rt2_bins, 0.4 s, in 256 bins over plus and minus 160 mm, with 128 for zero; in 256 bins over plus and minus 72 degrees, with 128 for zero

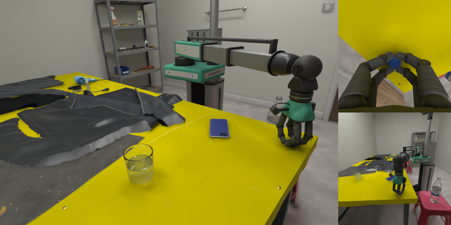R 426 805 766, 0 0 -100, -60 -80 0, 3, tips 19 -9 145, 18 10 145, -18 9 145, -18 -9 145. Camera 1103 941 1141, -62 -68 -39, -71 70 -6

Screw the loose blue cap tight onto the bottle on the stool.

0 128 128 128 128 128 128 255 128 126 129 128 131 130 128 131 130 128 125 130
